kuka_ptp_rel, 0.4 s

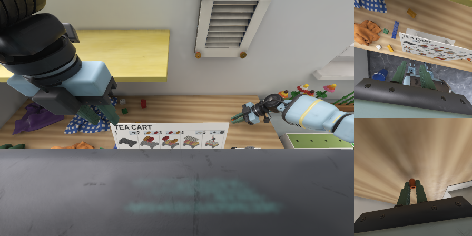R joints 77 56 -95 73 -56 51 -87, 487 -335 31, 7 57 -82, -99 13 0, 15. L joints 125 45 -76 136 -59 98 96, 259 162 403, 0 0 -100, 0 -100 0, 35. Torso joints 492. Base. Head 0 57. Camera 118 0 622, 55 0 -84, 0 -100 0

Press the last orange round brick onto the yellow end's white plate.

R: PTP_REL {A1 0.34, A2 -0.05, A3 0.03, A4 0.18, A5 -0.20, A6 0.17, A7 0.47}
R: GRIP(0.0)
